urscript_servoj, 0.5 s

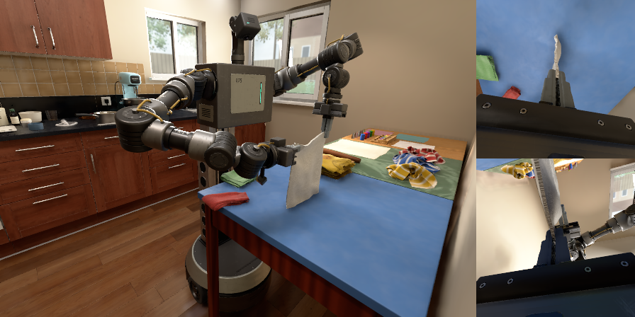R joints 62 55 -79 101 -12 44 63, 510 -145 1066, -2 100 -3, -100 -2 0, 3. L joints 117 14 -108 106 -66 21 96, 490 74 1077, 1 -10 -99, 100 5 0, 3. Torso joints 765. Base. Camera 905 -738 1266, -71 62 -33, 66 75 2
servoj([1.0797, 0.9575, -1.3715, 1.7643, -0.2045, 0.7745, 1.1002]) # right
rq_move(248) # right
servoj([2.0402, 0.2502, -1.8882, 1.8489, -1.1495, 0.3741, 1.6815]) # left
rq_move(249) # left
set_torso([0.765])
set_base([0.000, 0.000, 0.0000])

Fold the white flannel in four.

servoj([1.0194, 1.0302, -1.4050, 1.8895, -0.2128, 0.6874, 1.0343]) # right
rq_move(255) # right
servoj([1.9817, 0.2570, -1.8628, 2.0219, -1.1312, 0.2544, 1.8374]) # left
rq_move(254) # left
set_base([0.000, 0.000, 0.0004])
